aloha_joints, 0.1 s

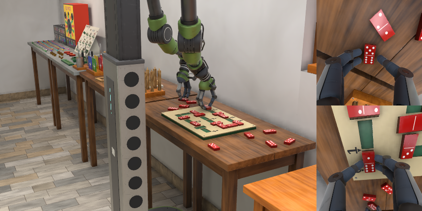R joints -59 15 54 -42 -50 -104, 375 162 837, 0 0 -100, -99 -10 0, 22, tips 0 -20 145, 12 19 146, -12 19 147. L joints 35 10 59 -1 -109 -1, 355 412 828, 0 0 -100, -83 -55 0, 35, tips 0 27 145, 12 -26 147, -12 -25 147. Torso joints 834. Base. Camera -585 -1649 1452, 34 90 -29, 93 -36 -2
[0.605, 0.167, 1.030, -0.013, -1.895, -0.020, 0.28, 0.000, 0.027, 0.145, 0.012, -0.026, 0.147, -0.012, -0.025, 0.147, -1.031, 0.257, 0.935, -0.733, -0.873, -1.819, 0.18, 0.000, -0.020, 0.145, 0.012, 0.019, 0.146, -0.012, 0.019, 0.147, 0.834, 0.000, 0.000, 0.000]

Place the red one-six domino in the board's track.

[0.604, 0.183, 0.976, -0.012, -1.857, -0.019, 0.28, 0.000, 0.027, 0.145, 0.012, -0.026, 0.147, -0.012, -0.026, 0.147, -1.034, 0.264, 0.904, -0.758, -0.854, -1.788, 0.06, 0.000, -0.012, 0.142, 0.012, 0.012, 0.145, -0.012, 0.012, 0.145, 0.834, 0.000, 0.000, 0.000]
